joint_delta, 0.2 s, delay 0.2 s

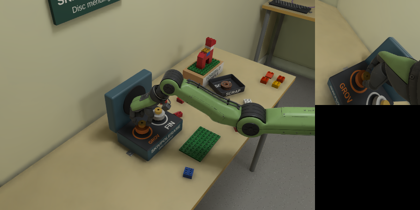R joints 70 -4 45 -78 -6, 770 -106 107, 1 -3 -100, 99 15 0, 12, tips 12 27 124, 17 65 125, 6 44 69, -10 40 61. Torso joints 535. Base. Camera 452 597 848, 26 -72 -65, -94 -35 0

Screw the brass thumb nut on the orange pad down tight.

R478509541488656488t506518495i502483494m500500496r500501496 B500500500
